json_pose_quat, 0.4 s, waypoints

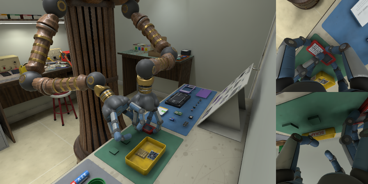R 770 -93 73, 76 28 -59, 26 69 67, 34, tips 0 -27 163, 148 9 155, 0 27 163, -146 0 157. L 674 8 17, 1 0 -100, -37 93 -1, 41, tips 0 29 178, 61 0 177, 0 -31 178, -62 0 178. Camera 1220 -336 484, -79 45 -41, 49 87 1
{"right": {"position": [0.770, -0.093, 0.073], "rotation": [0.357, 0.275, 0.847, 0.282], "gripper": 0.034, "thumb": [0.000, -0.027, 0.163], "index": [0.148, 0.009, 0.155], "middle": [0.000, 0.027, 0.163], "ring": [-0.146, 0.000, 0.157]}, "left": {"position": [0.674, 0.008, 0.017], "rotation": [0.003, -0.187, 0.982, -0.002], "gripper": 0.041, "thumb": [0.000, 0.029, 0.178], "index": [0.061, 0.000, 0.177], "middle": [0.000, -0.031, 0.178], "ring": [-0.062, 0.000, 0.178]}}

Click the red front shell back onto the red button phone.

{"right": {"position": [0.774, -0.090, 0.060], "rotation": [0.407, 0.254, 0.840, 0.254], "gripper": 0.035, "index": [0.144, -0.006, 0.159], "ring": [-0.146, 0.000, 0.158]}, "left": {"position": [0.673, 0.008, 0.008], "rotation": [0.001, -0.188, 0.982, -0.002], "gripper": 0.026, "thumb": [0.000, -0.002, 0.158], "index": [0.009, 0.000, 0.157], "middle": [0.000, 0.015, 0.146], "ring": [-0.009, 0.000, 0.157]}}
